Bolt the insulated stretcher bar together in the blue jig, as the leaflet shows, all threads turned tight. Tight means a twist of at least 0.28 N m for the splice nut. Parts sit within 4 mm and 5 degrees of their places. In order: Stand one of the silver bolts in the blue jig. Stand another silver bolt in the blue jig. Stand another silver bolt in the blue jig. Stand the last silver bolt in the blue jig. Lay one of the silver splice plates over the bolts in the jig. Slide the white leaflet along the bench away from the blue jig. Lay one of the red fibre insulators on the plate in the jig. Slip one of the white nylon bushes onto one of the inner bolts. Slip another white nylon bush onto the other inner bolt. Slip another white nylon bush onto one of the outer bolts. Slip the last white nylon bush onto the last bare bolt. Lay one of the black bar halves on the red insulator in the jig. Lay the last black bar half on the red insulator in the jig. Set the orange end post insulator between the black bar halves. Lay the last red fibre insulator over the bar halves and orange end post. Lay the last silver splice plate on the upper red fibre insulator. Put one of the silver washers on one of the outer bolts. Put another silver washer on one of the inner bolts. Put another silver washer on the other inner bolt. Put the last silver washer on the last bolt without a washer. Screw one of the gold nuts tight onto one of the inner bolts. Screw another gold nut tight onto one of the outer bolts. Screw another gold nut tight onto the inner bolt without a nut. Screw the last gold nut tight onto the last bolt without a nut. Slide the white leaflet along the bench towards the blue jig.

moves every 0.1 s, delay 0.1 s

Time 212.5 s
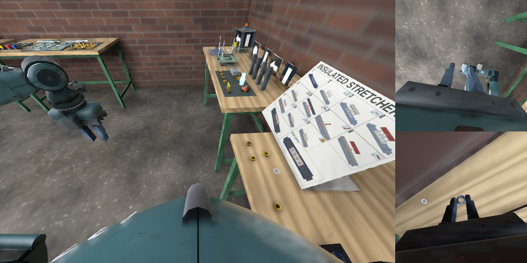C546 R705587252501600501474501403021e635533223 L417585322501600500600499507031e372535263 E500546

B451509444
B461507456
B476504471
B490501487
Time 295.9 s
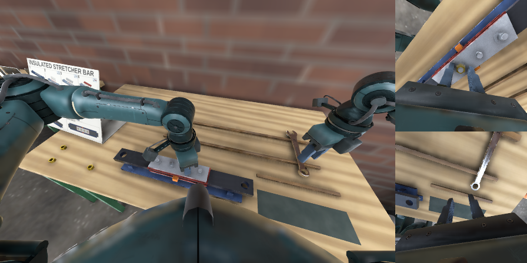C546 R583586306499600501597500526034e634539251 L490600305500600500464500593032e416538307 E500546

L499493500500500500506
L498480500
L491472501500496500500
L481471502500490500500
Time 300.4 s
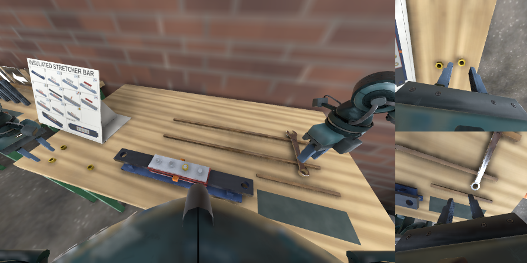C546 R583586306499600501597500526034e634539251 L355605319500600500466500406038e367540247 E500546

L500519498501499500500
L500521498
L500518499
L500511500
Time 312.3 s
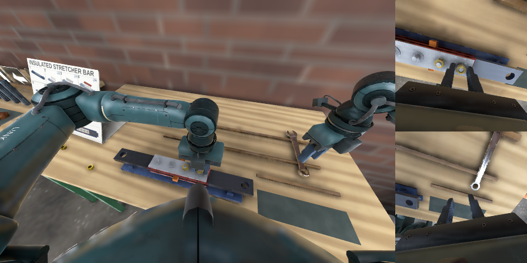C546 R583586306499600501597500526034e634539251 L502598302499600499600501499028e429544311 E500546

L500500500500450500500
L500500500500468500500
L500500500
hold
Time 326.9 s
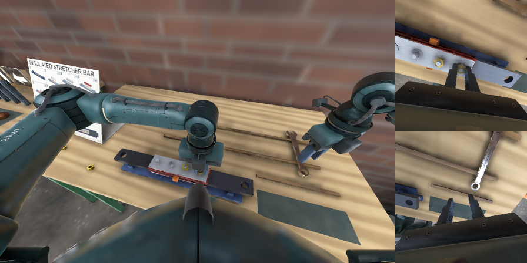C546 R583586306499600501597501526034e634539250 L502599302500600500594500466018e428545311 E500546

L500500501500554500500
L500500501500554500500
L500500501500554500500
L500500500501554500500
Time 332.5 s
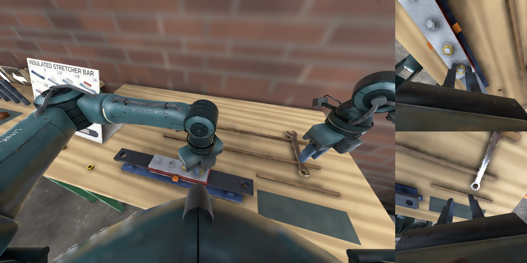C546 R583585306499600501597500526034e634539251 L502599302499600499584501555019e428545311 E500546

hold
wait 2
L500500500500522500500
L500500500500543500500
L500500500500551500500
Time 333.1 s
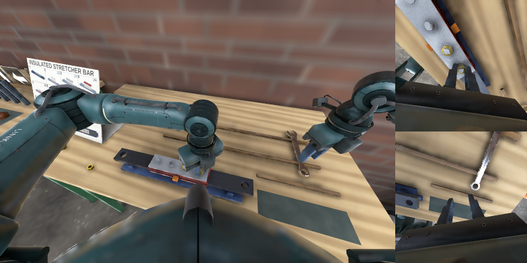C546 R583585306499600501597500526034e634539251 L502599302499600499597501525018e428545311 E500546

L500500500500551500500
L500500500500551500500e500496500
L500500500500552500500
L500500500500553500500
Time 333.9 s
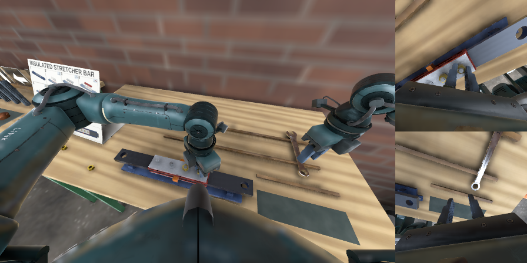C546 R583586306499600501597500526034e634539250 L502600302500600499537499407018e429544311 E500546

L500500501501553500500
L499500501500551500500
L499500501501552500500
L500500501501552500500
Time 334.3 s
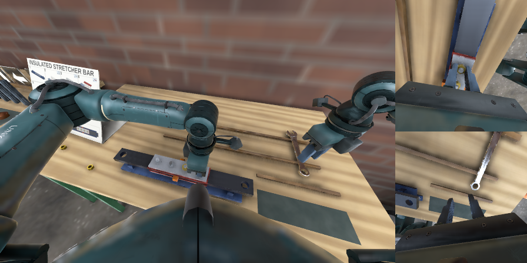C546 R583585306499600501597500526034e634539251 L502599302500600499460499408018e428542311 E500546

L500500501501552500500
L500500501501552500500e502496500
L500500501501551500500
L500500501501552500500
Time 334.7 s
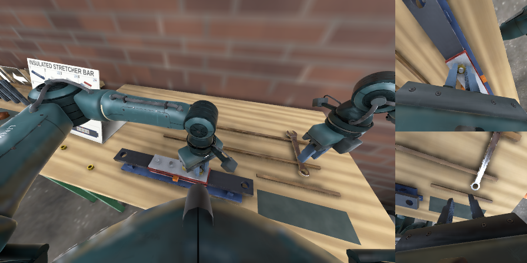C546 R583586306499600501597500526034e634539251 L502600302500600499404500472018e428541311 E500546

L500500501501552500500
L500500501501552500500
L500500501500551500500
L500501501500552500500e500496500
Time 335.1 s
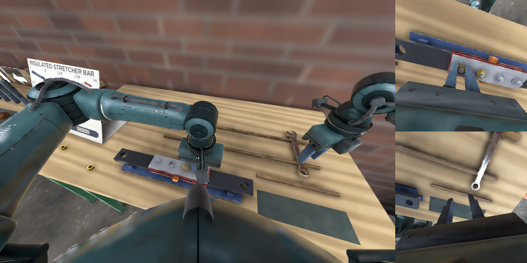C546 R583586306499600501597500526034e634539251 L502600302500600500408500538018e428541311 E500546

L500501501501552500500
L501501501500552500500
L501501501500548500500
L501501501500530500500
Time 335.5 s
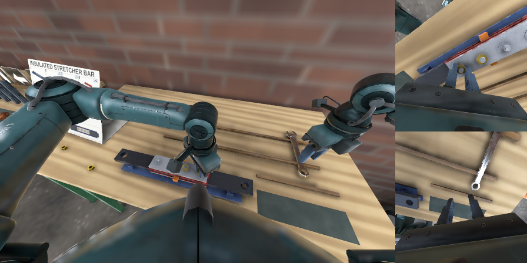C546 R583586306499600501597500526034e634539251 L502600302500600499461500592018e429540311 E500546

L501501501500511500500
hold
hold
L501501501500509499500
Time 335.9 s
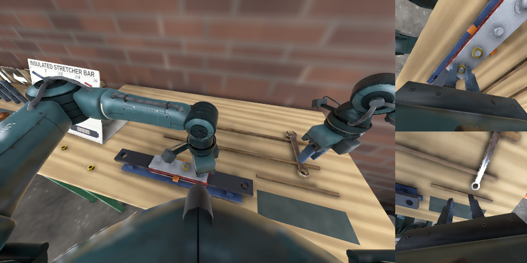C546 R583586306499600501597500526034e634539251 L502600302500600499477500597018e429540311 E500546

L501501501500516499500
L501501501500512500500
hold
hold
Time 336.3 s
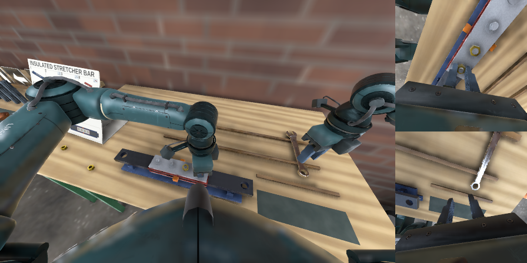C546 R583586306499600501597500526034e634539251 L502600302500600499491501600018e429540311 E500546

L501501501500503500500
L501501501500504500510
hold
hold
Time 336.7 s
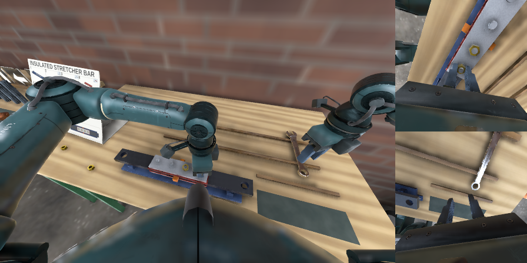C546 R583586306499600501597500526034e634539251 L502600302500600499493501600018e429540311 E500546

hold
hold
hold
hold
L500500499500501500500
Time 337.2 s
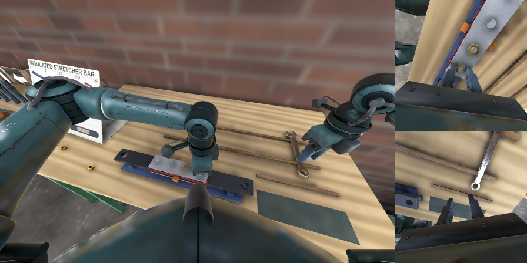C546 R583586306499600501597500526034e634539250 L502600302500600499494501600028e429540311 E500546

L499500499500498500500
L500500500500481500500
L500500500500463500500e500500500
L500500500501455500500
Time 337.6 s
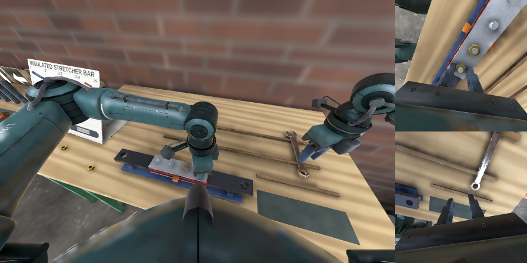C546 R583586306499600501597500526034e634539250 L502600302500600499476501597028e429541311 E500546

L500500500501453500500
L500500500500454500500e500501500
L500500500500454500500
L500500500500454500500
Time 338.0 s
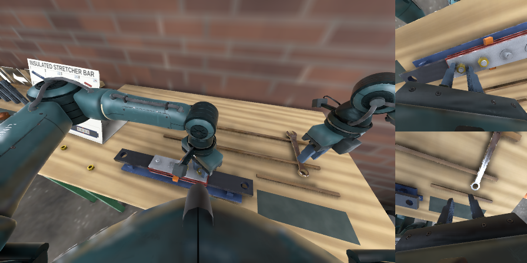C546 R583586306499600501597500526034e634539250 L502600302500600500419500558028e429541311 E500546

L500500499500454499500e498499500
L500500500500454500500
L500500500500453500500
L500500500500453500500
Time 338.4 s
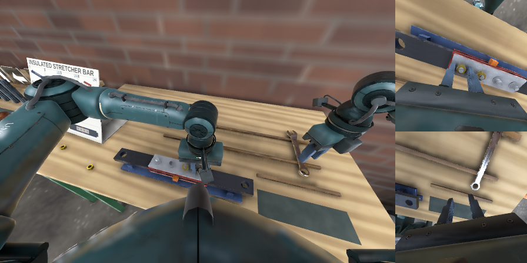C546 R583585306499600501597500526034e634539251 L502599302500600500401500484028e429540311 E500546

L500500500500458500500
L500500500500474500500
L500500500500490500500
hold
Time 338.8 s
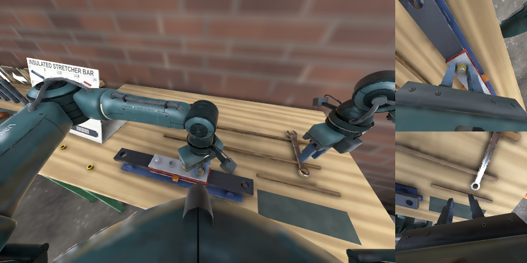C546 R583585306499600501597500526034e634539251 L502599302500600500416500446028e428541311 E500546

L500500500500500500472
hold
hold
hold
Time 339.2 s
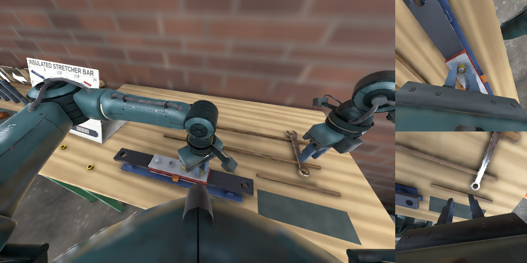C546 R583585306499600501597500526034e634539251 L502599302500600500416500445018e429541311 E500546

hold
hold
L501500501500508500500
L501500501500515500500
L501500501500513500500
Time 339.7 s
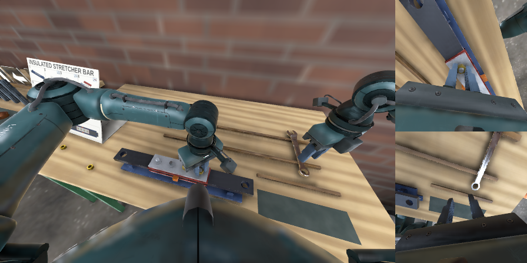C546 R583585306499600501597500526034e634539251 L502599302500600500412500453018e429541311 E500546

hold
hold
L501500501500502500514
hold
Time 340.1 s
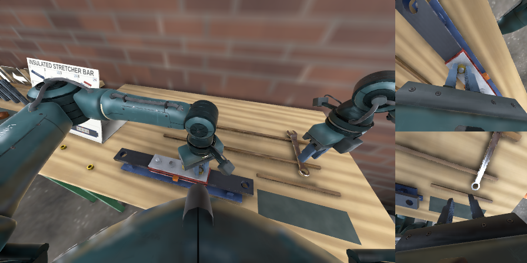C546 R583585306499600501597500526034e634539251 L502599302500600500410499456019e429541311 E500546

hold
hold
L499498499500501500506
L499487499
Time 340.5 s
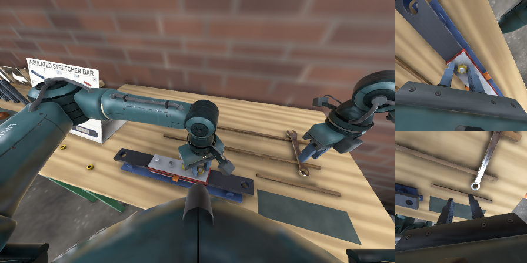C546 R583585306499600501597500526034e634539251 L502598302500600500409499458038e429541311 E500546

L498475500
L487471502500499500500
L473474503500497500500e472482492
Re499499500 L459487504500495500500
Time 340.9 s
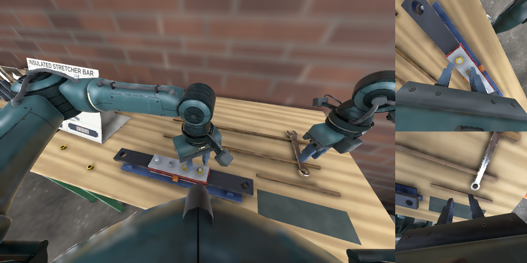C546 R583585306499600501597501526034e634539251 L497587303500600500410500456038e422534309 E500546

L450501505500494500500
L446508506500494500500
L445510506500494501500
L447508506500495501500
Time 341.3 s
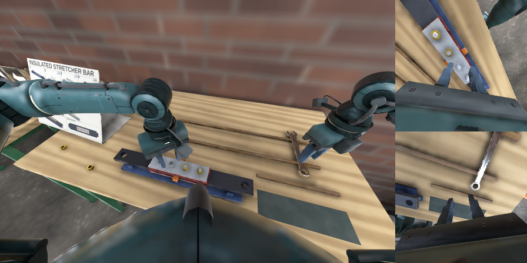C546 R583586306499600501597501526034e634539250 L474590305500600500415500448038e399536299 E500546

L447508506500495500500
L447508506500494500500
L446508506500494501500
L447508506500494501500
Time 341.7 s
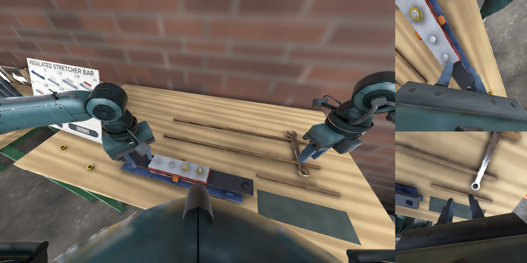C546 R583586306499600501597501526034e634539250 L448594307500600500420500440038e381539280 E500546

L447508506500494500500
L446508507500494500500
L447508506500494501500
L447508506500494501500
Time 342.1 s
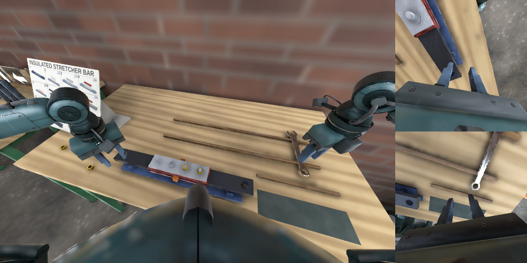C546 R583586306499600501597501526034e634539250 L427597309501600500425501434038e370540260 E500546

L446509506500494500500
L448510506500494500500
L452511505500495501500
L464514505500496501500
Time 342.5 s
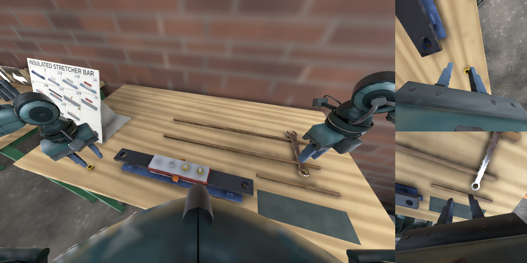C546 R583586306499600501597500526034e634539250 L404601311501600500431501428038e367540247 E500546

L478515503500497500500
L490510501
hold
hold
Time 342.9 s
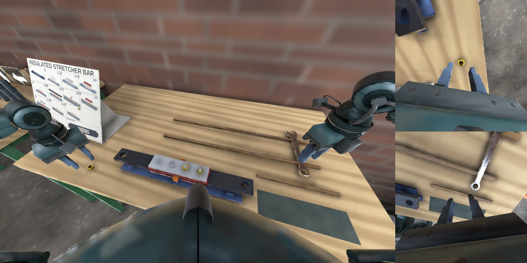C546 R583586306499600501597500526034e634539251 L398605312501600500433501426038e367540245 E500546

hold
hold
L500510500
L500519500500500501500
L499521500
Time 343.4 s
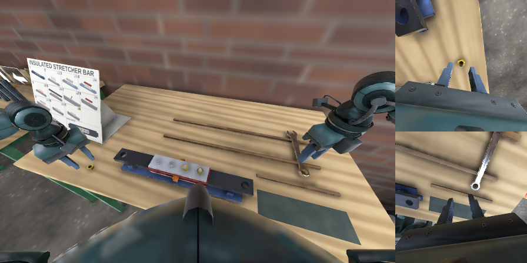C546 R583586306499600501597500526034e634539251 L398609312500600500433500426038e367541246 E500546

L499518500500499500500
L500510500
hold
hold
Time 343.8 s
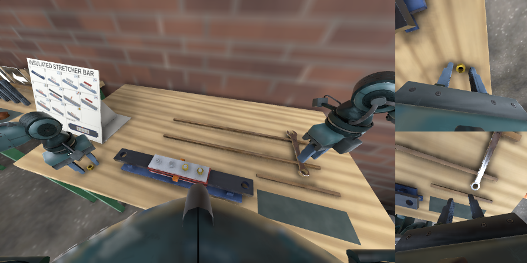C546 R583586306499600501597500526034e634539251 L398614312500600500433500425038e367542246 E500546

L500500500500500500462
hold
hold
hold
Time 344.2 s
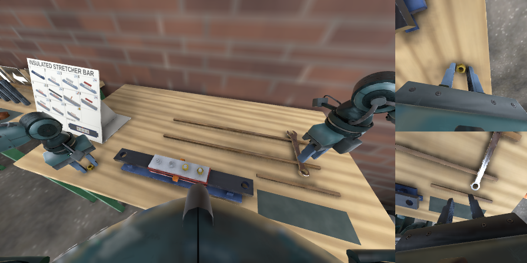C546 R583586306499600501597500526034e634539251 L398614312500600500433500425019e367542246 E500546

hold
hold
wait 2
L502486500
L505473500500498500500
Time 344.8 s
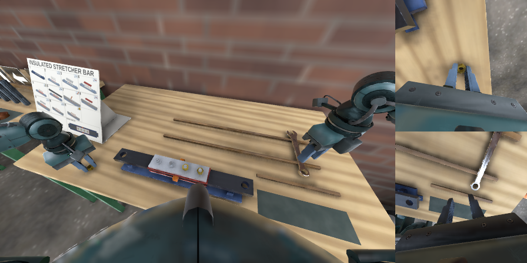C546 R583586306499600501597500526034e634539250 L398610312500600500434500425018e367541246 E500546

L516467499500493500500
L527469497500489500500
Re500501500 L537478497499485500500e503496518
L544487497499482500500e504497526
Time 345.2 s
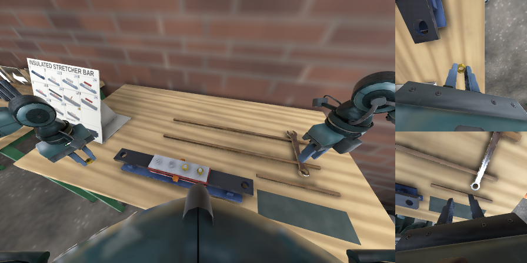C546 R583586306499600501597500526034e634540251 L409600311500600500446500416018e367540250 E500546

L547493496500482500500e507499529
L548495495500481500500e509500532
L547494496500480500500
L547495496500481500500
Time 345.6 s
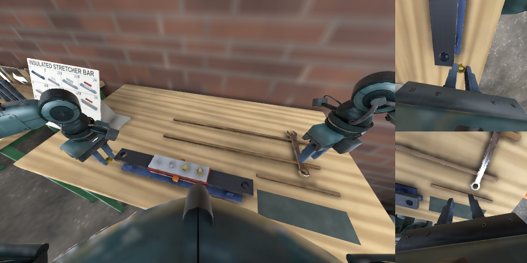C546 R583586306499600501597500526034e634540251 L432596310499600500475500403018e372540264 E500546

L548495496500481499500
L546495495500480499500
L547494495500480499500
L547494496500481500500e531496541
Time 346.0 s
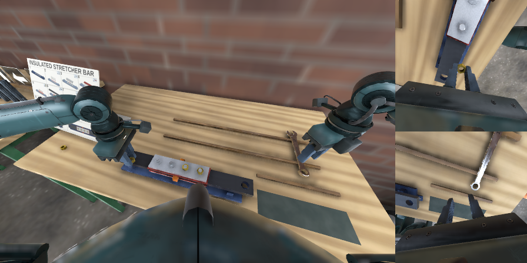C546 R583586306499600501597500526034e634540251 L453594308500600499503500400018e381540281 E500546

L547494496500481500500e534495539
L544495496500481500500e535496534
L537496497500484499500e530497526
L526497498500489499500
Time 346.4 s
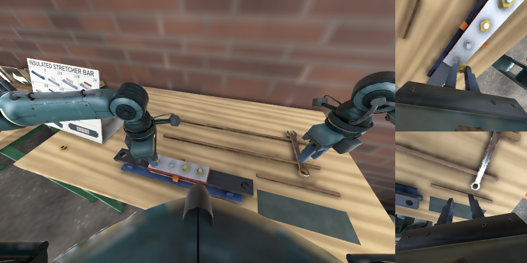C546 R583586306499600501597500526034e634540251 L469592307499600499526499403018e396538296 E500546

L513498499
L504499500500498500500
hold
hold
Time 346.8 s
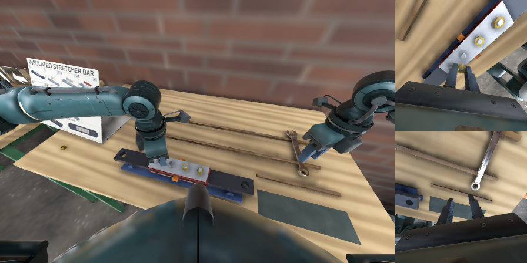C546 R583585306499600501597500526034e634540251 L473591306499600499531499405018e399537299 E500546

hold
L507503502
L514506504
L513506504
L508504503501500499500
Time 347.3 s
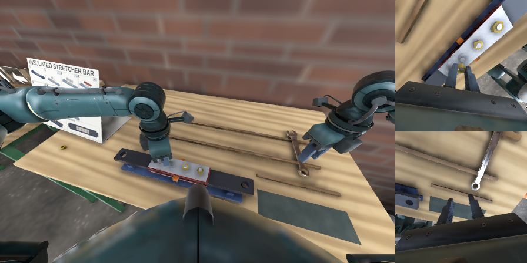C546 R583585306499600501597501526034e634540251 L477593308499600499531499405018e403538301 E500546

L504504501
L501505500
L500505500
L500505500
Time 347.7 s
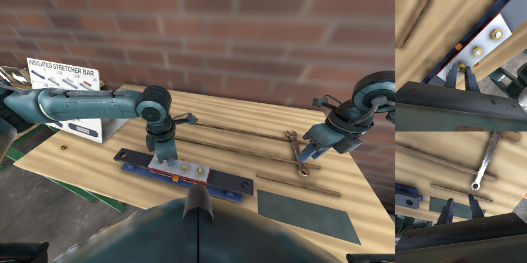C546 R583585306499600501597500526034e634540251 L478595308500600500531500405018e404540301 E500546

L500505500
L500506500
hold
hold
